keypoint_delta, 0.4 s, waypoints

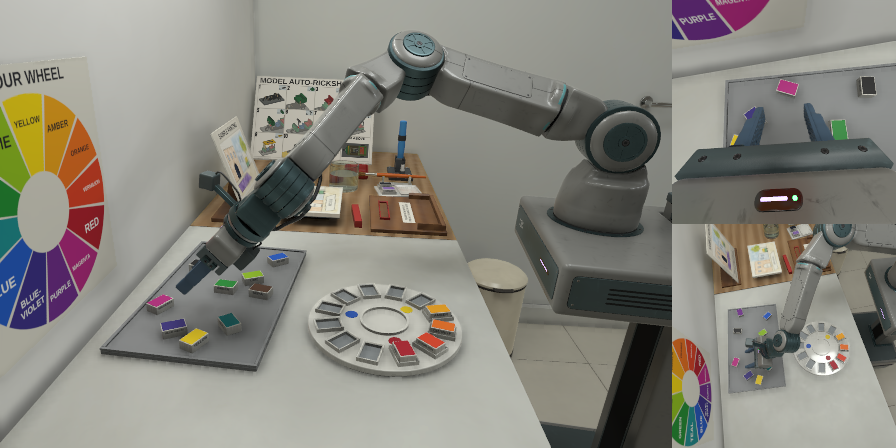R -216 380 698, -67 73 12, 15 -2 99, 51. Base. Camera 463, 1 37 93, 100 -4 0

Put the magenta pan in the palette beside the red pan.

R429521489493496563541497547 B500500500
